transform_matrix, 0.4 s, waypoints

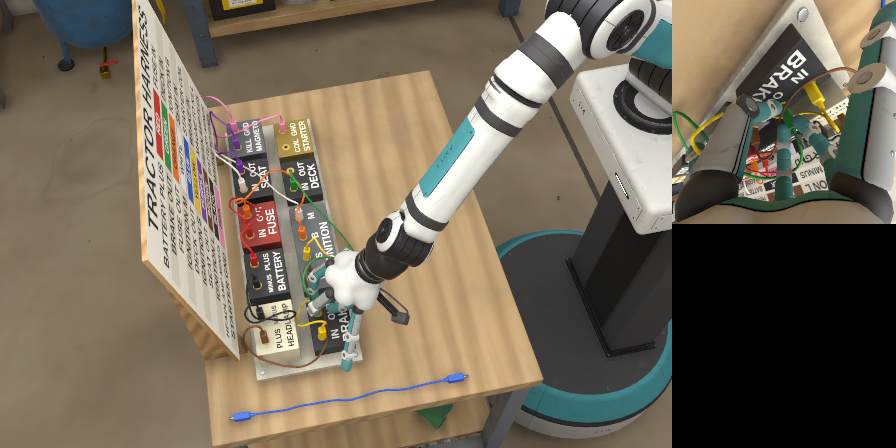R 703 191 67, 53 -9 -84, 83 -15 54, 20, tips 0 -18 147, 111 -36 131, 11 15 147, -11 15 147, -112 -37 129. Base. Camera 731 747 1171, -6 -55 -84, -98 18 -5
matrix: 0.174 0.831 0.529 0.703 0.985 -0.147 -0.093 0.191 0.001 0.537 -0.844 0.067; gripper: 0.020; thumb: 0.000 -0.018 0.147; index: 0.111 -0.036 0.131; middle: 0.011 0.015 0.147; ring: -0.011 0.015 0.147; little: -0.112 -0.037 0.129
base: 0.000 0.000 0.000

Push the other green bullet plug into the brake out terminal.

matrix: 0.176 0.924 0.340 0.702 0.984 -0.165 -0.060 0.190 0.001 0.345 -0.938 0.068; gripper: 0.006; index: 0.113 -0.037 0.128; middle: -0.008 0.011 0.138; ring: 0.007 0.012 0.140; little: -0.113 -0.037 0.129
